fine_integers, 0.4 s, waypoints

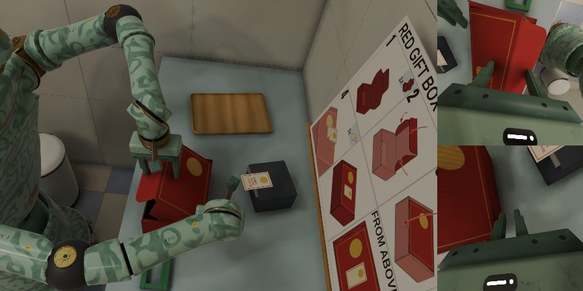R 697 -66 73, -1 51 -86, 100 1 -1, 18. L 543 -7 157, 9 -1 -100, -100 1 -9, 66. Base. Camera 661 -527 919, 2 63 -77, 99 9 9
69719,-6562,7300,-19145,-19215,-5127,1806,54316,-692,15718,-21658,21925,-999,6610,0,0,0

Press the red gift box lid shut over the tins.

68434,-5674,6700,-19153,-19244,-5106,1806,54327,-670,15618,-21694,21778,-1175,6587,8,14,-5
